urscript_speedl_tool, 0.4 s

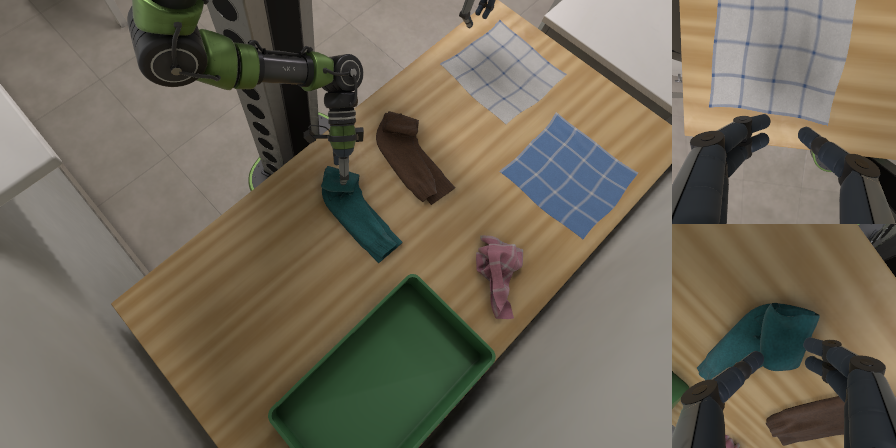R 21 900 457, 2 98 -21, -7 21 97, 44, tips 0 -31 146, 12 30 147, -12 30 147. L 379 846 884, 19 98 -9, -73 8 -68, 30, tips 0 24 145, 12 -23 146, -12 -23 146. Base. Camera 1750, 1 94 33, 100 -1 0

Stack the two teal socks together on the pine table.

speedl(in_tool([-0.001, 0.003, 0.000, 0.00, 0.00, 0.00]), a=5) # right
rq_move(166) # right
set_thumb([0.000, 0.000, 0.000]) # right
set_index([0.000, 0.000, 0.000]) # right
set_middle([0.000, 0.000, 0.000]) # right
speedl(in_tool([0.000, 0.000, 0.000, 0.00, 0.00, 0.00]), a=5) # left
rq_move(194) # left
set_thumb([0.000, 0.000, 0.000]) # left
set_index([0.000, 0.000, 0.000]) # left
set_middle([0.000, 0.000, 0.000]) # left
set_base([0.000, 0.000, 0.000])
